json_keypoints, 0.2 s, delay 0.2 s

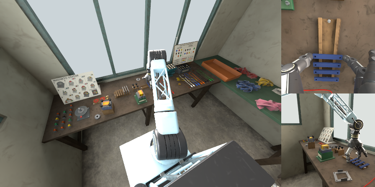R 818 -322 29, 0 0 -100, 100 -5 0, 92, tips 0 -61 176, 30 122 159, 0 55 178, -30 123 159. Camera 11 171 925, 59 -27 -76, -42 -91 0
{"arm": {"points": [817.9, -321.9, 148.5, 761.8, -319.3, 28.6, 873.9, -325.4, 28.5], "thumb": [0.0, -60.8, 175.9], "index": [30.3, 122.0, 159.1], "middle": [0.0, 54.8, 178.1], "ring": [-30.3, 122.6, 158.7]}}

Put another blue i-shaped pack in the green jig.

{"arm": {"points": [816.8, -319.7, 166.2, 768.9, -317.5, 46.2, 864.6, -322.8, 46.2], "thumb": [0.0, -48.5, 175.9], "index": [30.3, 109.7, 168.8], "middle": [0.0, 38.2, 176.9], "ring": [-30.3, 109.7, 168.7]}}
